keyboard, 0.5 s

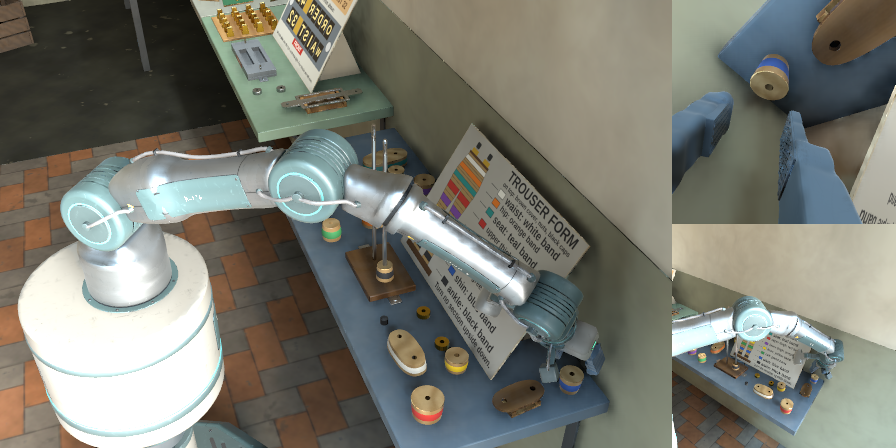R 348 960 898, 31 84 44, -80 -1 59, 46. Base. Camera 1041, -2 60 80, 100 4 0

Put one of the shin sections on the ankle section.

> f8
